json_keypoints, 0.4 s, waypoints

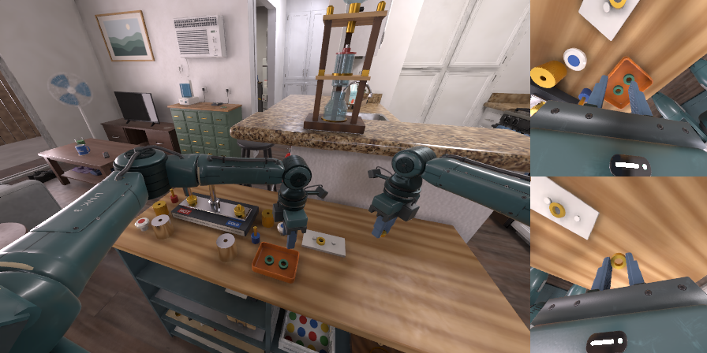R 556 -159 107, 0 1 -100, 71 -71 0, 25. L 473 78 83, 0 0 -100, -90 -44 0, 38. Base. Camera 115 28 493, 81 27 -51, 32 -95 0
{"right": {"points": [555.6, -160.6, 226.8, 539.9, -143.4, 106.9, 571.9, -175.5, 106.7]}, "left": {"points": [473.9, 78.2, 202.8, 447.6, 65.7, 82.8, 499.3, 91.2, 82.7]}, "base": [0.0, 0.0, 0.000]}

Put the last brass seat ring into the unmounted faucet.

{"right": {"points": [527.6, -237.1, 227.7, 520.6, -229.0, 107.8, 534.7, -243.2, 107.7]}, "left": {"points": [541.5, -6.9, 175.8, 512.4, -6.4, 55.9, 570.0, -9.2, 55.8]}, "base": [0.0, 0.1, 0.000]}
